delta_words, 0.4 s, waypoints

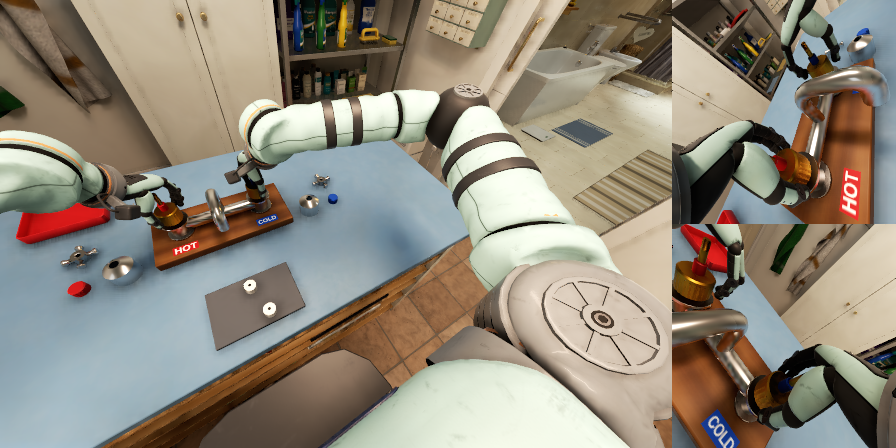R -156 372 385, 0 100 -1, -64 0 77, 48, tips 13 9 105, 20 69 105, 6 70 105. L -311 374 294, -1 100 -1, -10 -1 -99, 48, tips 13 -9 105, 20 -70 105, 6 -70 106. Base. Camera 467, 7 79 61, 100 -8 0

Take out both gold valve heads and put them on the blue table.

R left 1 down 1 cw 47 tipright 1 close 1t500499499i500500500m500500500 L left 2 down 1 away 2 cw 47 tipright 1 open 1t500500500i500500500m500500500 B500500500
